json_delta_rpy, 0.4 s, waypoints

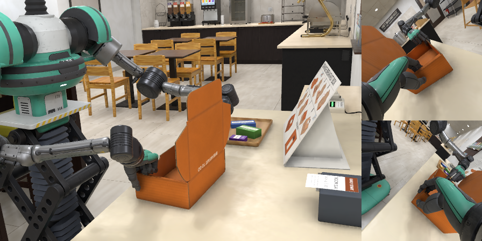R 413 -126 43, -7 19 -98, -23 95 20, 10, tips 17 38 123, 26 71 125, 8 54 126, -10 44 55, -22 41 50. L 499 121 52, -3 -34 -94, 10 93 -34, 5, tips 16 -45 123, 24 -66 124, 5 -64 125, -10 -43 56, -22 -42 51. Base. Camera 943 -921 495, -43 86 -28, 90 43 -5

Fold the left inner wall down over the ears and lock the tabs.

{"right": {"position": {"x": -1.6, "y": -1.5, "z": -12.0}, "rotation": {"roll": -0.4, "pitch": 1.0, "yaw": -0.2}, "grip": 0.00, "thumb": {"thumb_x": 0.8, "thumb_y": 22.2, "thumb_z": -9.3}, "index": {"index_x": -3.0, "index_y": -8.8, "index_z": -2.5}, "middle": {"middle_x": -3.7, "middle_y": -15.3, "middle_z": -8.1}, "ring": {"ring_x": 0.0, "ring_y": -0.8, "ring_z": 0.7}, "little": {"little_x": 0.6, "little_y": -0.7, "little_z": 0.8}}, "left": {"position": {"x": -7.3, "y": -9.2, "z": 0.6}, "rotation": {"roll": 12.1, "pitch": -1.5, "yaw": -3.4}, "grip": 0.11, "thumb": {"thumb_x": -0.4, "thumb_y": 3.1, "thumb_z": 0.0}, "index": {"index_x": -0.4, "index_y": -3.4, "index_z": -0.1}, "middle": {"middle_x": 0.2, "middle_y": -3.1, "middle_z": -0.1}, "ring": {"ring_x": -0.1, "ring_y": -0.3, "ring_z": -0.2}, "little": {"little_x": 0.7, "little_y": 0.9, "little_z": 0.6}}, "base": {"forward": 0.0, "left": 0.2, "turn_left": 0.0}}
